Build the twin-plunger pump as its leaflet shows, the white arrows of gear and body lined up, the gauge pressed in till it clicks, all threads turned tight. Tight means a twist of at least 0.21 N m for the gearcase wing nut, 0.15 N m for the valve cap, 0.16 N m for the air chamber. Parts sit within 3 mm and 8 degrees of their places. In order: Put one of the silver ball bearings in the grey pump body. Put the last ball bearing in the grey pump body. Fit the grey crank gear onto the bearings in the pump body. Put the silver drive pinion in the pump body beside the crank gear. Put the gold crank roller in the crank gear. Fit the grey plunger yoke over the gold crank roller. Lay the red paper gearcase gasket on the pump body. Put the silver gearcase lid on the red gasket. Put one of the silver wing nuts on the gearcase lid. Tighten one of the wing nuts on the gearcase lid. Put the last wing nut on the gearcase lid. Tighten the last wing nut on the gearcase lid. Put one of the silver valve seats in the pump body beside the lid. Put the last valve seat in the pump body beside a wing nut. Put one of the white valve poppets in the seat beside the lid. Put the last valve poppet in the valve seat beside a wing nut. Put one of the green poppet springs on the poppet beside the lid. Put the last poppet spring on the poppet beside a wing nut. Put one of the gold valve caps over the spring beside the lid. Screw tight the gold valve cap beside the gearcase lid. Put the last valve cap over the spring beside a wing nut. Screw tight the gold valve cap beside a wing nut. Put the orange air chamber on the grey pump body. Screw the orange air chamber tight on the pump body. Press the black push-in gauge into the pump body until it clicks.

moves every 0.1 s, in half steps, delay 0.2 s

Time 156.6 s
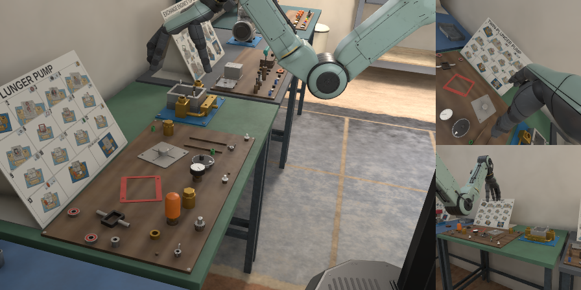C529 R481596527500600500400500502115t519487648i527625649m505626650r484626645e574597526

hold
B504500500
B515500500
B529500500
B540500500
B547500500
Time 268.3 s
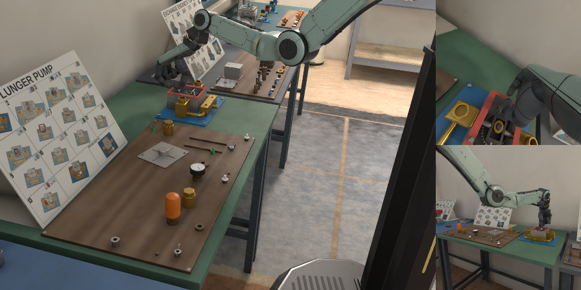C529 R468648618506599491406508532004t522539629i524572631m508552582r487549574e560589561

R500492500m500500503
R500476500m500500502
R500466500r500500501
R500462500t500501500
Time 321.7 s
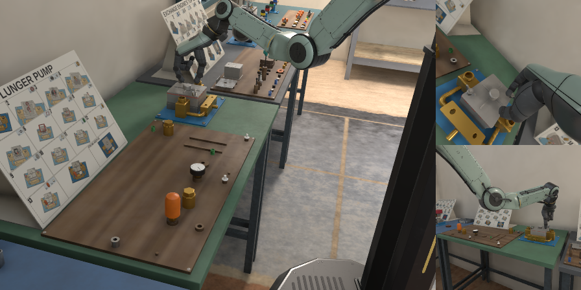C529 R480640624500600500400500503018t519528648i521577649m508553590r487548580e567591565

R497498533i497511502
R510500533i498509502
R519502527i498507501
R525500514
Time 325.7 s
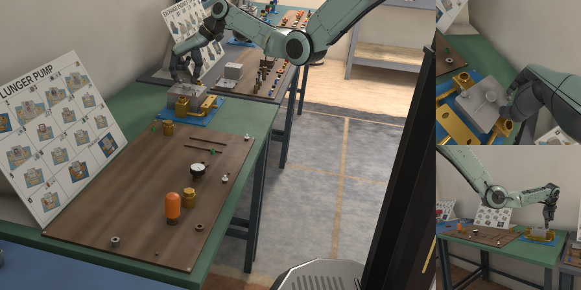C529 R478641625500600500400500502022t519528648i519586650m508553590r487548580e566589566

R522502524
R527502522i499499499
R526502518i499495499
R525502516i499490499
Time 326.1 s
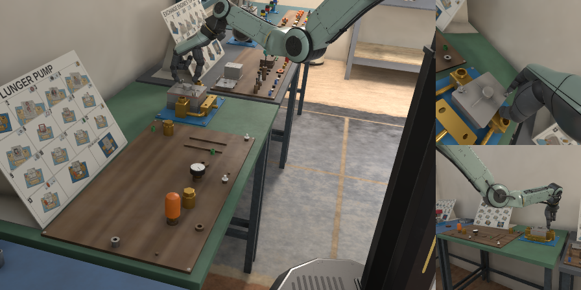C529 R481641629499600499400499502026t519528648i519594651m508553590r487548580e567589568

R525502516i499485499
R525502516i499480498
R523502515i500475498
R522502513i500471497
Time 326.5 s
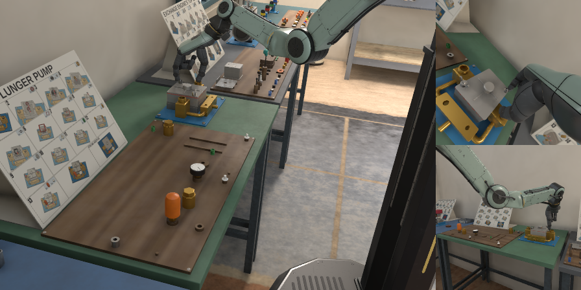C529 R483641629499600499400499501031t519528648i519602651m508553590r487548580e568590568

Ri501467496
Ri502464495
Ri504461494
Ri505459493
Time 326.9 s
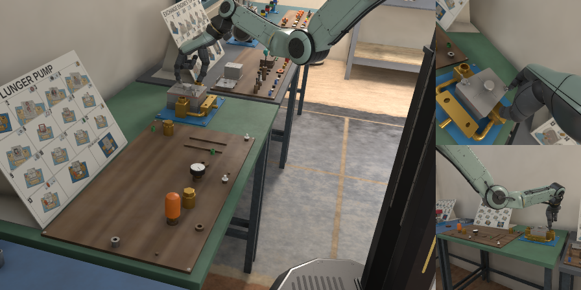C529 R484641630499600499400499501031t519528648i518603651m508553590r487548580e569590568

R520502507i505457491
Ri506456490
Ri507455489
Ri507455488
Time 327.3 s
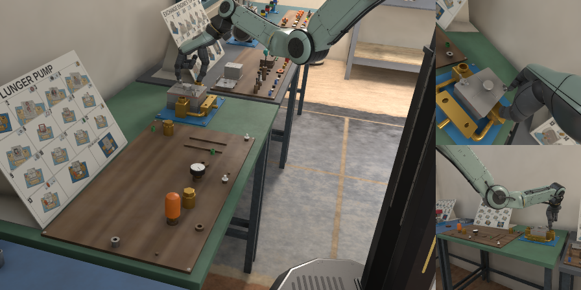C529 R484641630499600500400499501029t519528648i518598651m508553590r487548580e569590568

hold
hold
hold
hold
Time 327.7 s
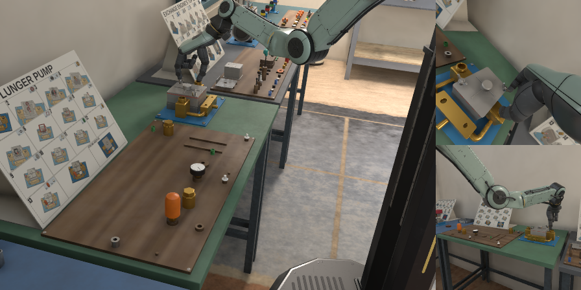C529 R484641631499600500400499502026t519528648i518593650m508553589r487548580e569590568

hold
R508500493i501491497
R478496498i496522508
R453496501i495528509
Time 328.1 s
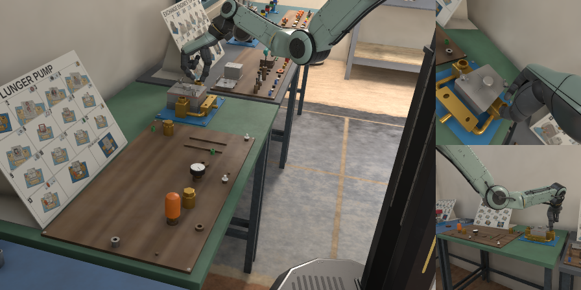C529 R487641632500600500400500503006t519528648i525554640m508553590r487548580e570590568

R453488501i496522506
R466478500i497517504
R477472500i496524506
R487476499i496525505
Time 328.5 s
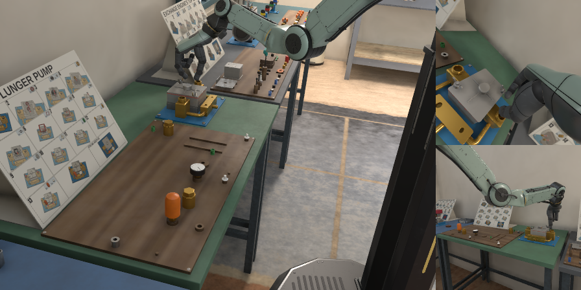C529 R480640631501600499400501503012t519528648i523566645m508553590r487548580e565586570

R495476493i499504500
R499470485i500497499
R497476463i501494499
R489486438500498500500
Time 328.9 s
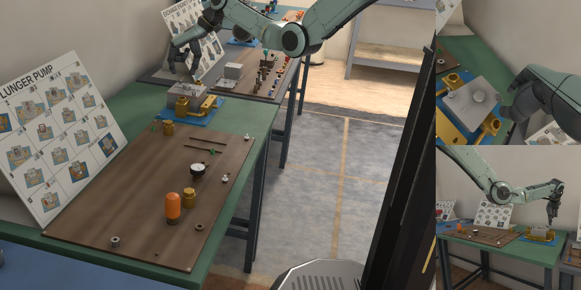C529 R477635631500600500400500503025t519528648i519591651m508553590r487548580e564586570

R483498415500496500500
R480506401500496500500
R480510390499494498500
R480512384499494498500
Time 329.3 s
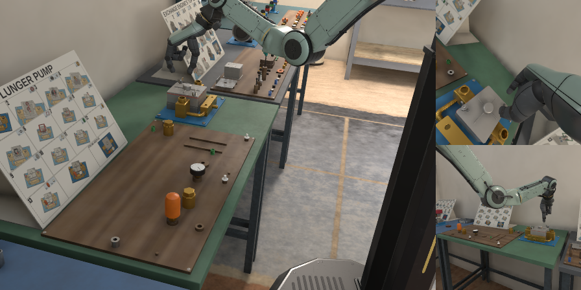C529 R475631618499600500400499501022t519528648i520585650m508553590r487548580e565591563

R480518384498494501500
R479526386498494501500
R480538401500494500500
R485550420500496500500
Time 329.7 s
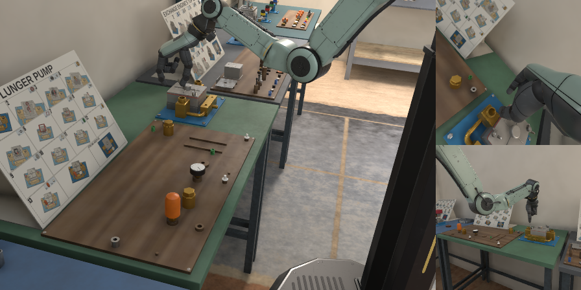C529 R470635590500600500400500497022t519528648i520585650m508553590r487548580e568599546

R491558448498498501500
R495558470498498501500
R498546488
R500534496
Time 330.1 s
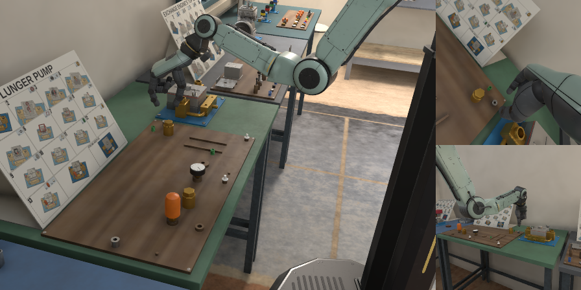C529 R467646575500600500400500494022t519528648i520585650m508553590r487548580e571602540

R502518499
hold
R500500500
hold
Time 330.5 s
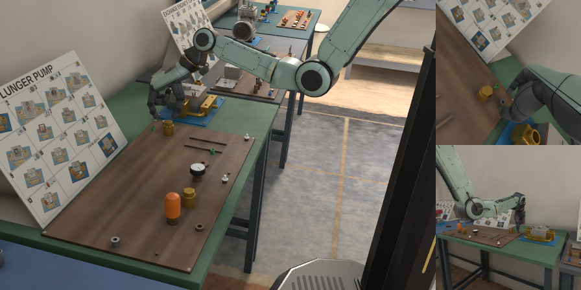C529 R467652574500600500400500494022t519528648i520585650m508553590r487548580e572602540

Ri500499500
R499506503t500504500i500496500
R499514503
R499520503t500504500i500495500
R500520500t500499500i500499500
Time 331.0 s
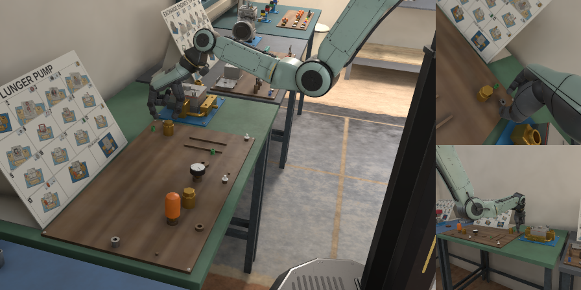C529 R467653574500600500400500494020t519529648i520583650m508553590r487548580e572602540

R500516500t500503499i500496499m500500499r500500499
R500512500t500500501i500499500m500499500r500501500
Rt500499500m500499500r500500501
Rt500503500i500496500m500500499r500500499
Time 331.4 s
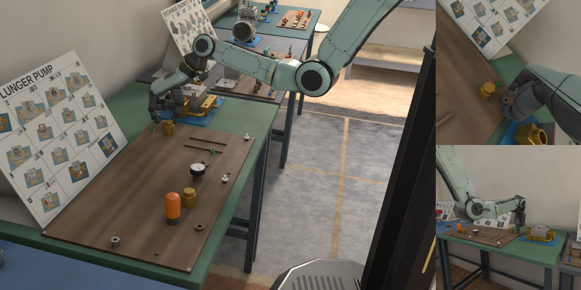C529 R466657574500600500400500494016t520531648i520581650m508553589r487548580e572602540

Rt500502500i500499500m500501500r500499500
Rt500503500i500498500
Rt500500501m500500501r500500501
Rt500503500i501496500
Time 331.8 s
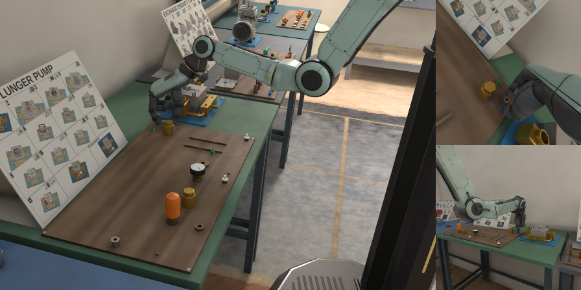C529 R466657574500600500400500494012t520534649i520578650m508553589r487548580e572602540

Rt500505500i501496500
Rt500506500i501496500
Rt500505500i500496500
Rt500505500i500496500
Rt500502499i500499499
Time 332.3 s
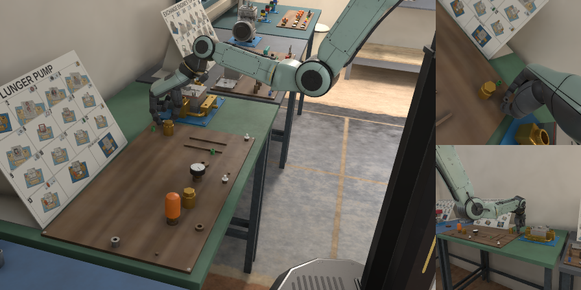C529 R466657574500600500400500494005t520539649i521574650m508552589r487548580e572602540

Rt500506498i501495498m500500498r500500498
Rt501510497i502491497m500499496r500500496
Rt501511497i501489497
Ri501490497m500500496r500500496
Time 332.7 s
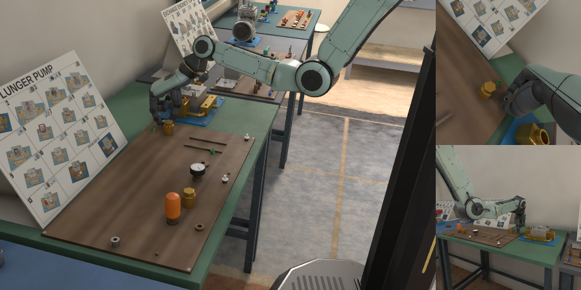C529 R466657574500600500400500494003t519540649i522573650m508552588r487548579e572602540

Rt502511497i501490497m500500496r500500497
Rm500500496r500500497
R500494500m500500496r500500497
R500488500
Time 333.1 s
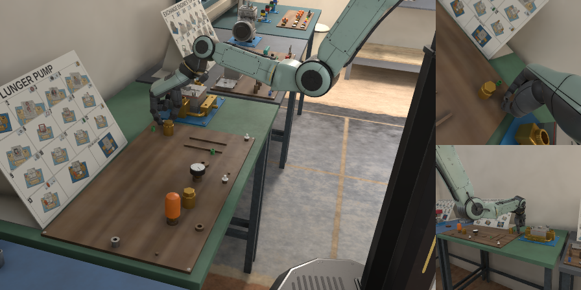C529 R466657574500600500400500494002t519541648i521572650m508552583r487548574e572602540

R500484500m500500496r500501497
R500480500
R500486500m500501497r500501497
hold
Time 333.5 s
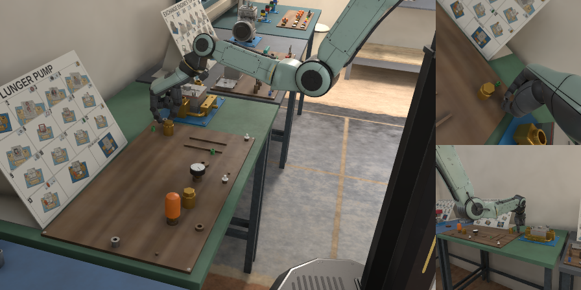C529 R466655574500600500400500494002t519541648i521572650m508552579r487549571e572602540

Rm500501498r500501498
hold
R500496500
R503484501m500501500r500502499
R504468505
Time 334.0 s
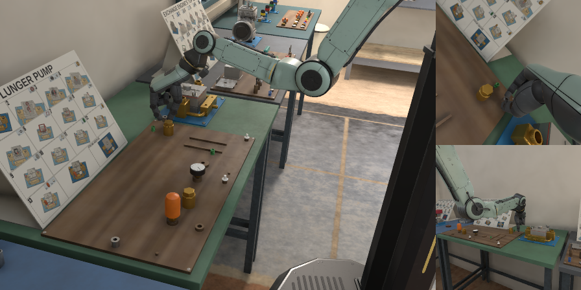C529 R466654574500600500400500494003t519541648i521572650m508553576r487550568e572602540

R507456519
R513446534
R521446556
R529448577
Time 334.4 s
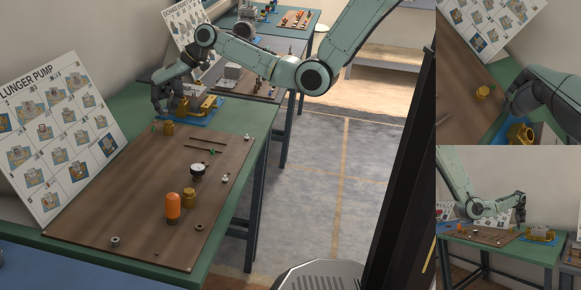C529 R468646577500600500400500494003t519541648i521572650m508554576r487552567e571601542

R535454592
R540460600
R542464606
R542466606
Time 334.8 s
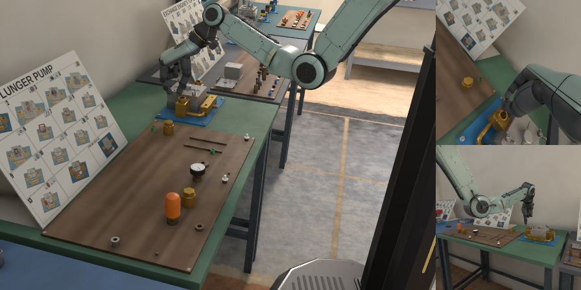C529 R473636592499600500400499494003t519541648i521572650m508554576r487552567e570599548

R542470606
R539476605
R536498595
R530520580
